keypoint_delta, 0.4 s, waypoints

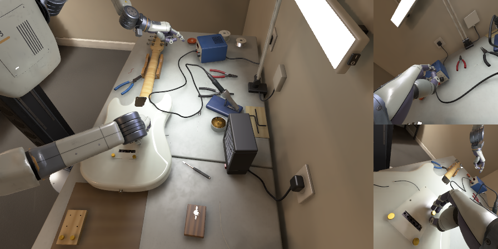R -177 635 428, 1 100 0, -16 0 99, 17, tips 15 31 125, 23 63 125, 6 63 125, -10 40 66, -21 39 60. L -79 578 938, 36 93 9, -90 37 -22, 0, tips 33 -78 94, 29 -110 121, 5 -40 64, -10 -37 59, -22 -37 54. Base. Camera 716, 0 79 61, 100 0 0

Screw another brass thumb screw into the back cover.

R500500501527500522473500482t500499500i500501500m500500500r500500500l500500500 L500501501500499499500499499t500500500i500500500m500500500r500500500l500500500 B500500500
